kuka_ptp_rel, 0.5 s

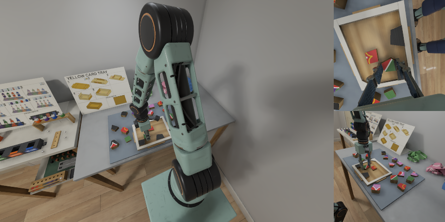R joints 5 32 19 130 -27 22 -52, 386 74 40, 0 0 -100, -100 1 0, 44. Torso joints 370. Base. Camera -8 103 704, 60 -27 -75, -41 -91 0

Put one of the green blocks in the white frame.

PTP_REL {A1 0.15, A2 0.19, A3 0.07, A4 -0.07, A5 0.00, A6 -0.10, A7 -0.13}
GRIP(59.6)
